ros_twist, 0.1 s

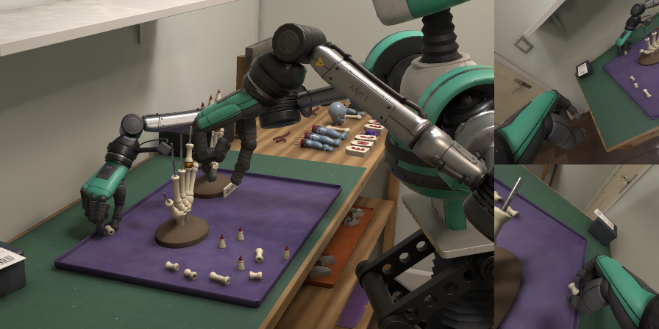R 688 -173 20, 0 0 -100, 54 84 0, 14, tips 15 27 125, 15 67 125, 7 44 74, -10 40 66, -21 39 60. L 459 300 304, 0 -1 -100, -94 33 0, 10, tips 15 -29 125, 15 -65 126, 6 -43 74, -10 -41 66, -22 -39 60. Base. Camera 489 1299 644, -6 -95 -31, -100 5 3

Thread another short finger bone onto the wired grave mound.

right_twist: {linear: {x: 0.001, y: -0.009, z: 0.006}, angular: {x: 0.00, y: 0.00, z: 0.00}}
right_gripper: {position: 0.006}
right_thumb: {thumb_x: 0.000, thumb_y: 0.000, thumb_z: 0.000}
right_index: {index_x: 0.000, index_y: 0.000, index_z: 0.000}
right_middle: {middle_x: 0.000, middle_y: 0.000, middle_z: 0.000}
right_ring: {ring_x: 0.000, ring_y: 0.000, ring_z: 0.000}
right_little: {little_x: 0.000, little_y: 0.000, little_z: 0.000}
left_twist: {linear: {x: 0.000, y: 0.000, z: 0.000}, angular: {x: 0.00, y: 0.00, z: 0.00}}
left_gripper: {position: 0.011}
left_thumb: {thumb_x: 0.000, thumb_y: 0.000, thumb_z: 0.000}
left_index: {index_x: 0.000, index_y: 0.000, index_z: 0.000}
left_middle: {middle_x: 0.000, middle_y: 0.000, middle_z: 0.000}
left_ring: {ring_x: 0.000, ring_y: 0.000, ring_z: 0.000}
left_little: {little_x: 0.000, little_y: 0.000, little_z: 0.000}
cmd_vel: {linear: {x: 0.000, y: 0.000}, angular: {z: 0.00}}
